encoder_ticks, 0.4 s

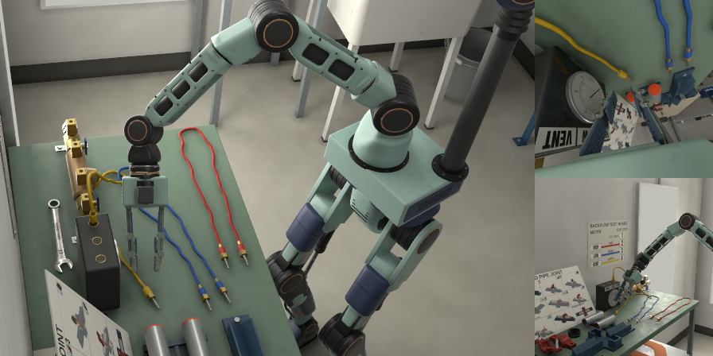R joints 36 52 16 86 43 48 64, 636 -71 933, 34 59 -73, -86 50 1, 34. Torso joints 393. Camera 1224 813 2307, -50 -49 -71, -78 61 13
2455,2638,2233,3031,2532,2597,2775,34,393

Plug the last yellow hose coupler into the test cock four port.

2447,2693,2241,3010,2535,2572,2741,34,393
